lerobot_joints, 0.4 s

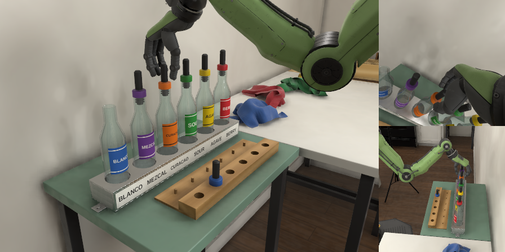R joints 29 15 99 -94 22, 597 -284 1070, 0 0 -100, 90 -43 0, 42, tips 15 18 124, 22 75 126, 4 75 125, -13 70 122. Torso joints 844. Base. Camera 330 396 1237, 27 -88 -38, -96 -29 -1
{"j1.pos": 29.1, "j2.pos": 14.9, "j3.pos": 98.9, "j4.pos": -94.1, "j5.pos": 21.9, "grip.pos": 44, "thumb_x.pos": 15.2, "thumb_y.pos": 17.5, "thumb_z.pos": 124.4, "index_x.pos": 21.5, "index_y.pos": 74.5, "index_z.pos": 125.8, "middle_x.pos": 3.8, "middle_y.pos": 75.0, "middle_z.pos": 125.5, "ring_x.pos": -12.8, "ring_y.pos": 69.7, "ring_z.pos": 121.7, "t1.pos": 843.6, "forward.pos": 0.0, "left.pos": 0.0, "turn_left.pos": 0.0}

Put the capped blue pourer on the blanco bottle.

{"j1.pos": 30.9, "j2.pos": 14.9, "j3.pos": 107.9, "j4.pos": -104.5, "j5.pos": 21.3, "grip.pos": 67, "thumb_x.pos": 15.3, "thumb_y.pos": 6.8, "thumb_z.pos": 124.3, "index_x.pos": 21.5, "index_y.pos": 86.7, "index_z.pos": 125.6, "middle_x.pos": 3.8, "middle_y.pos": 85.2, "middle_z.pos": 125.4, "ring_x.pos": -12.7, "ring_y.pos": 86.8, "ring_z.pos": 121.7, "t1.pos": 843.4, "forward.pos": 0.0, "left.pos": 0.0, "turn_left.pos": 0.0}
